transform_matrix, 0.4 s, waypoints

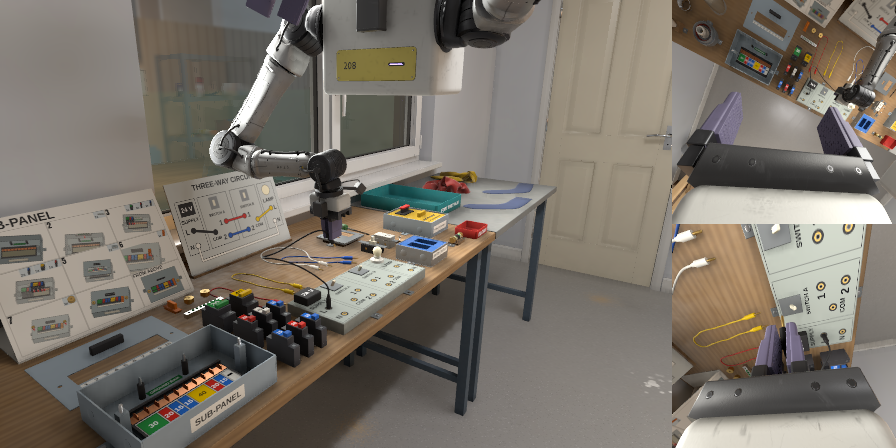R 147 -80 973, -9 1 -100, 11 99 0, 10. L 468 40 1447, 12 -43 -89, -96 -27 0, 94. Base. Camera 1057 553 1336, -79 -54 -29, -56 83 0
right matrix: -0.989 0.115 -0.094 0.147 0.114 0.993 0.012 -0.080 0.095 0.001 -0.995 0.973; gripper: 0.010
left matrix: 0.239 -0.964 0.116 0.468 -0.861 -0.265 -0.434 0.040 0.450 0.004 -0.893 1.447; gripper: 0.094
base: 0.000 0.000 0.000

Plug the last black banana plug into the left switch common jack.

right matrix: -0.953 0.235 0.190 0.167 0.230 0.972 -0.047 -0.020 -0.195 -0.001 -0.981 0.962; gripper: 0.000
left matrix: 0.239 -0.964 0.116 0.468 -0.861 -0.265 -0.435 0.040 0.450 0.004 -0.893 1.447
